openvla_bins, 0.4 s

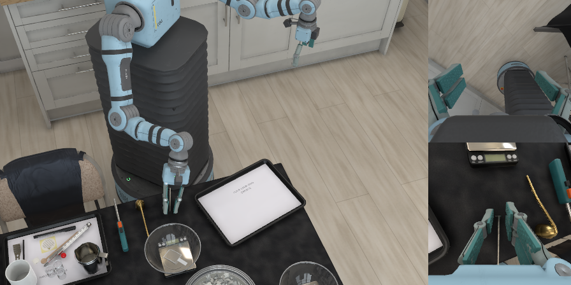R -145 217 1734, -17 95 28, -97 -11 -20, 22. L 332 -331 1962, 0 65 76, -46 68 -57, 120. Camera 1490, 0 -65 -76

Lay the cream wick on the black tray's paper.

126 133 133 128 128 128 47 128 128 128 128 128 128 255
